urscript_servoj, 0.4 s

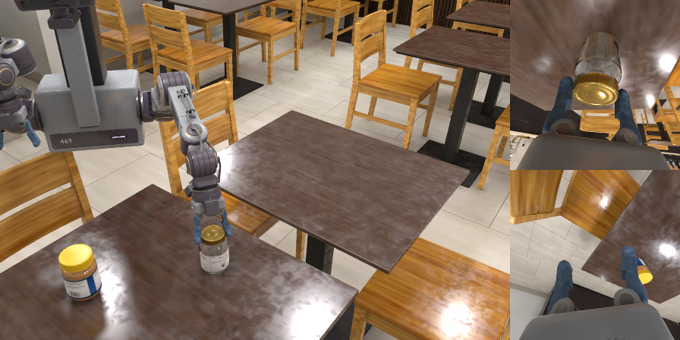R joints 164 5 43 85 76 -75 -34, 345 -129 1022, 0 0 -100, 0 100 0, 72. L joints 130 9 -7 62 1 -47 -1, 576 327 854, 35 7 -94, -19 98 0, 61. Torso joints 446. Base. Camera 1436 287 1591, -83 14 -54, 17 99 0
servoj([2.8576, 0.0804, 0.7556, 1.4771, 1.3274, -1.3114, -0.5956]) # right
rq_move(0) # right
servoj([2.2617, 0.1529, -0.1144, 1.0768, 0.0101, -0.8128, -0.0090]) # left
rq_move(39) # left
set_torso([0.446])
set_base([0.000, 0.000, 0.0000])

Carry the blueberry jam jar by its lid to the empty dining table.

servoj([2.3060, 0.1468, -0.1201, 1.0155, 0.0129, -0.9179, -0.0110]) # left
rq_move(92) # left
set_base([0.000, 0.000, 0.0001])
